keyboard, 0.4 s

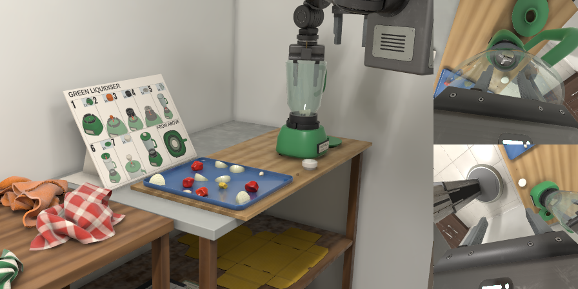R 371 129 1558, 0 100 0, -64 0 76, 82. L 289 282 1800, 0 100 0, 98 0 -21, 51. Camera 534, 0 26 96, 100 -1 0

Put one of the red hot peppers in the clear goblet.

L> r62 e3
